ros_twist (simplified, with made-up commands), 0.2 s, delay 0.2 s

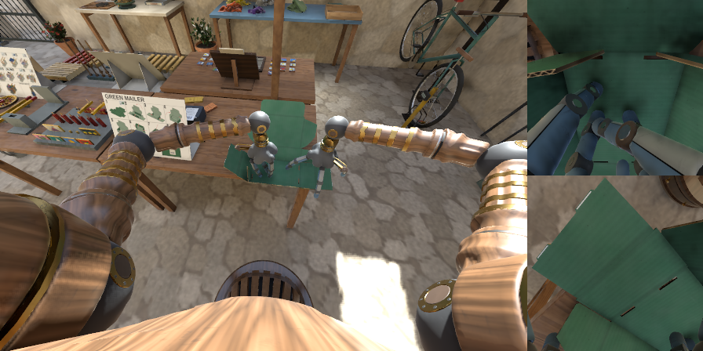R 633 -192 829, 0 5 -100, 2 100 5, 195, tips 0 -134 161, 136 0 163, 0 134 163, -136 0 163. L 626 55 833, -1 -8 -100, 72 69 -6, 0, tips 0 -27 161, 32 -5 190, -1 -36 190, -32 -4 190. Base. Camera 109 7 1540, 56 6 -83, 10 -99 0

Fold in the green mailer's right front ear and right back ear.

right_twist: {linear: {x: 0.002, y: 0.003, z: 0.004}, angular: {x: 0.00, y: 0.00, z: 0.00}}
right_gripper: {position: 0.195}
right_thumb: {thumb_x: 0.000, thumb_y: 0.016, thumb_z: 0.017}
right_index: {index_x: -0.023, index_y: 0.000, index_z: 0.015}
right_middle: {middle_x: 0.000, middle_y: -0.013, middle_z: 0.011}
right_ring: {ring_x: 0.017, ring_y: 0.000, ring_z: 0.011}
left_twist: {linear: {x: 0.002, y: -0.001, z: -0.008}, angular: {x: 0.00, y: 0.00, z: 0.00}}
left_gripper: {position: 0.000}
left_thumb: {thumb_x: 0.000, thumb_y: 0.006, thumb_z: 0.005}
left_index: {index_x: 0.000, index_y: 0.000, index_z: 0.000}
left_middle: {middle_x: 0.000, middle_y: 0.000, middle_z: 0.000}
left_ring: {ring_x: 0.000, ring_y: 0.000, ring_z: 0.000}
cmd_vel: {linear: {x: 0.000, y: 0.000}, angular: {z: 0.00}}
